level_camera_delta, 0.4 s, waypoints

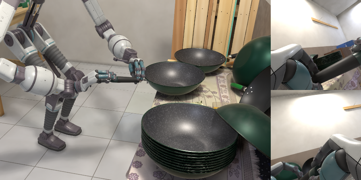R -115 667 1427, 93 17 33, 34 -74 -58, 25, tips 21 30 153, 30 73 155, 5 79 154. L 22 697 1481, 10 61 -78, -39 75 54, 23, tips 22 -37 153, 29 -80 155, 7 -81 154. Base. Camera 1347, 1 46 89, 100 -2 0

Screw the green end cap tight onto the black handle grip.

R500502501560511523485t500508498i499494498m500497499 L499498500500500500485t503480494i500515495m500506498 B501499500
